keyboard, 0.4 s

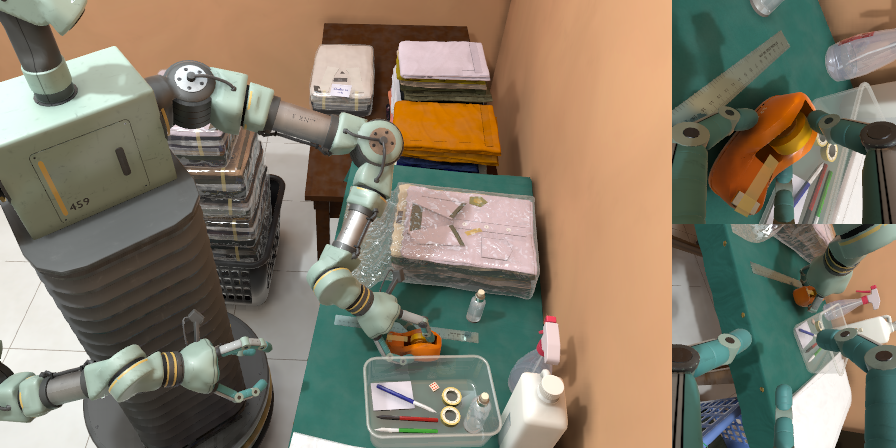R -148 991 543, 85 41 32, 50 -45 -74, 67, tips 0 -42 147, 36 21 147, -36 21 147. L 166 1047 619, 74 65 -18, 63 -76 -14, 53, tips 0 32 146, 30 -18 146, -31 -18 146. Camera 1101, 0 74 67, 100 0 0

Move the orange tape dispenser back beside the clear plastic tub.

L> d4 f14 s1 q2 x15
